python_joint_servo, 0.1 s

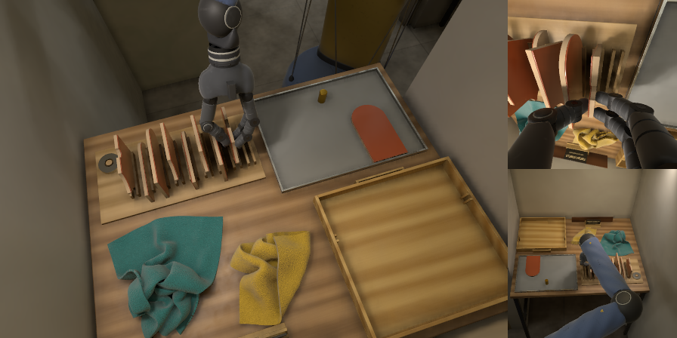R joints 109 24 -111 96 -58 1 25, 895 6 93, 33 20 -92, -73 67 -12, 4, tips 0 -15 176, 15 13 178, -15 12 178. Torso joints 532. Base. Camera 1184 265 711, -36 -25 -90, -52 85 -3
arm.servo_j([1.910, 0.413, -1.938, 1.672, -1.017, 0.016, 0.429])
arm.gripper.move(0.004)
arm.move_thumb(0.000, -0.015, 0.176)
arm.move_index(0.015, 0.013, 0.178)
arm.move_middle(-0.015, 0.012, 0.178)
torso.move(0.532)
base.move(0.000, 0.000, 0.000)

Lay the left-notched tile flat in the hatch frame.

arm.gripper.move(0.000)
arm.move_thumb(0.000, 0.008, 0.166)
arm.move_index(0.015, -0.005, 0.170)
arm.move_middle(-0.015, -0.006, 0.170)
